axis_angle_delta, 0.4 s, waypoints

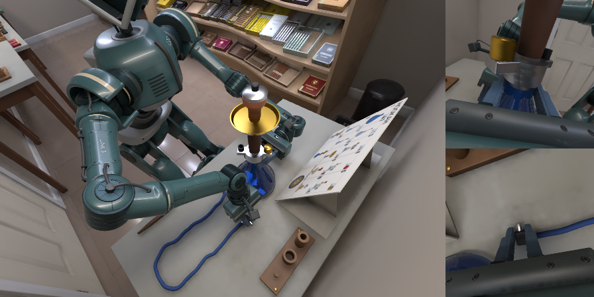R 490 -277 23, 25 -14 -96, -46 -89 1, 19. L 464 -131 160, -48 -88 0, -88 48 0, 48. Base. Camera 575 -519 722, -31 55 -77, 93 36 -11

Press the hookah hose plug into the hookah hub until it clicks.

right position: 0.0 0.0 1.6; gripper: 0.0
left position: 0.1 0.0 0.0; rotation: -0.06 -0.13 0.99 0.1; gripper: 3.8
base: 0.0 0.0 0.0
